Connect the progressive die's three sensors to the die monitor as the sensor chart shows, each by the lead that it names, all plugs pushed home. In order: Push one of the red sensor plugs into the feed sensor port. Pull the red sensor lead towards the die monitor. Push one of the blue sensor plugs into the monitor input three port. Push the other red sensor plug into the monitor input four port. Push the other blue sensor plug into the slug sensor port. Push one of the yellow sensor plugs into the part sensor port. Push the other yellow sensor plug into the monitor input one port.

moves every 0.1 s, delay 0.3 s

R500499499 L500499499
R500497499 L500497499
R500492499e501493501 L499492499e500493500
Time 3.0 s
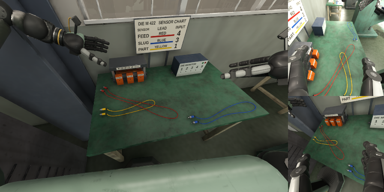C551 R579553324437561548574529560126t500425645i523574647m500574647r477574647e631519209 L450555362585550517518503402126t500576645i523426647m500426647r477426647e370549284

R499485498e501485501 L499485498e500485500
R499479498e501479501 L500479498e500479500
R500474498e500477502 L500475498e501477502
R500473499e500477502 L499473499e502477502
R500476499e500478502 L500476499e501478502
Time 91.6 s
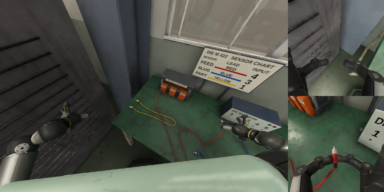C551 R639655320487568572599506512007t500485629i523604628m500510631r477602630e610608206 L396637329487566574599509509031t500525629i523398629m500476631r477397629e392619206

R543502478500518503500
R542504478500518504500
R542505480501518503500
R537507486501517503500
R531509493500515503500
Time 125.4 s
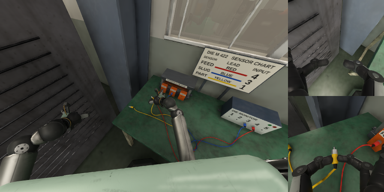C551 R521657377469564570586488549007t500484628i523603629m500509631r477601631e552637249 L396637329487566574599509509031t500525629i523398629m500476631r477397629e393619205

R532497493500518500500
R532498494500518500500
R533500493500518500500
R533501493500518499500
R533502494499518499500
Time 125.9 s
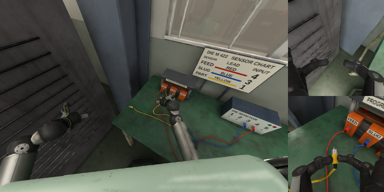C551 R539655374494564576598488518007t500484628i523603629m500509631r477601631e560637243 L396637329487566574599509509031t500525629i523398629m500476631r477397629e393619206

R533503494499518500500
R532503495500518500500
R532504495500518499500e501499516
R531505496499517499500e499499517
R528506500499516500500e494499518
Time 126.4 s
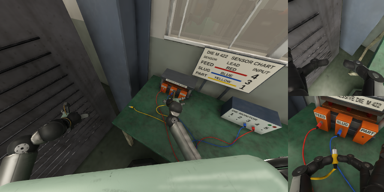C551 R557656370519565574598488485007t500484628i523603629m500509631r477601631e565637245 L396637329487566574599509509031t500525629i523398629m500476631r477397629e393619206

R524508505500514500500
R520510510500512499500
R515512513500510500500
R511511514500508500500
R509510513500506500500
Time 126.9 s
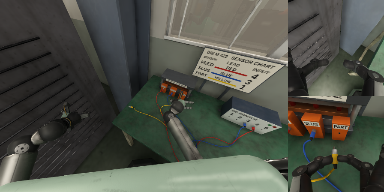C551 R572659369538565565590488459007t500484628i523603629m500509631r477601631e564636253 L396637329487566574599509509031t500525629i523398629m500476631r477397629e393619206

R507506509500504500500
R504504505500503500500
hold
R501500500
hold
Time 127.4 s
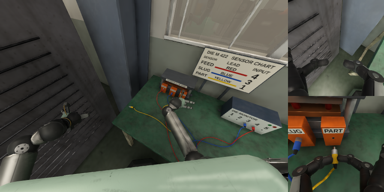C551 R579665376549565558582488445007t500484628i523603629m500509631r477601631e560635261 L396637329487566574599509509031t500525629i523398629m500476631r477397629e393619205

hold
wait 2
R502498501499500501500
R503497504
R504497507498499501500
R505498508498499502500
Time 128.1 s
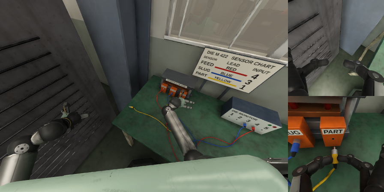C551 R579666377550565557582488443007t500484628i523603629m500509631r477601631e559635263 L396637329487566574599509509031t500525629i523398629m500476631r477397629e393619205

R506498507
R505498506499500501500
R505499505
R504499505
R504499505
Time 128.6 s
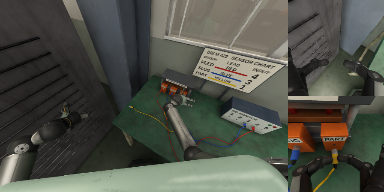C551 R582665381547568556582488444007t500484628i523603629m500509631r477601631e559634266 L396637329487566574599509509031t500525629i523398629m500476631r477397629e393619205

R505499507
R506499508e504498507
R507498509
R507499509
R506499507
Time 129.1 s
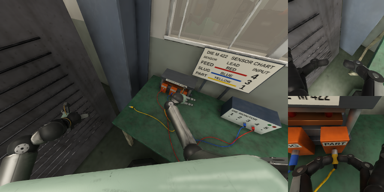C551 R583665384547569555582488444007t500484628i523603629m500510631r477601631e560633269 L396637329487566574599509509031t500525629i523398629m500476631r477397629e393619206

R505498506501500499500
hold
hold
hold
R504498504
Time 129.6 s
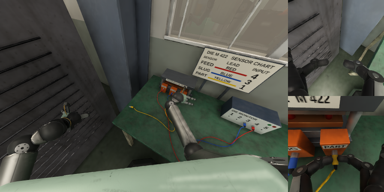C551 R584665385548568555582488444007t500484628i523603629m500510631r477601631e561633271 L396637329487566574599509509031t500525629i523398629m500476631r477397629e393619206

R502498502
R501498500
R499499498
R499499498
hold
R500499498
hold
